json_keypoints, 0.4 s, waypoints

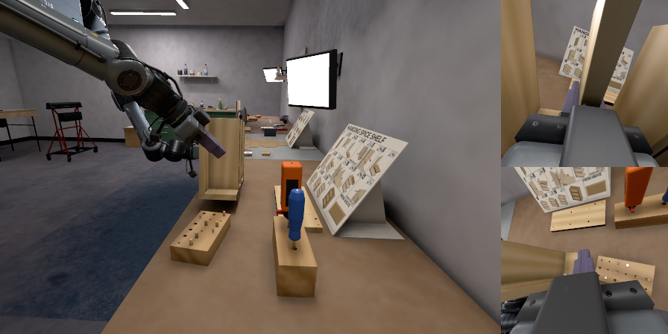R 511 -255 1087, 68 22 -70, 1 -96 -29, 0. L 557 41 1016, 98 -21 0, -21 -96 16, 22. Base. Camera 487 -873 1227, 16 95 -28, 99 -17 2
{"right": {"points": [429.8, -281.5, 1171.3, 511.4, -245.8, 1090.2, 511.5, -265.0, 1084.4]}, "left": {"points": [439.5, 66.3, 1015.5, 552.3, 20.5, 1019.1, 561.2, 61.0, 1012.2]}, "base": [0.0, 0.0, 0.000]}

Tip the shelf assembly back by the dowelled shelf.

{"right": {"points": [430.8, -281.6, 1171.7, 512.4, -245.8, 1090.7, 512.6, -265.0, 1084.9]}, "left": {"points": [434.4, 34.3, 997.2, 549.5, -1.2, 997.1, 553.9, 18.8, 997.1]}, "base": [0.1, -0.1, 0.000]}
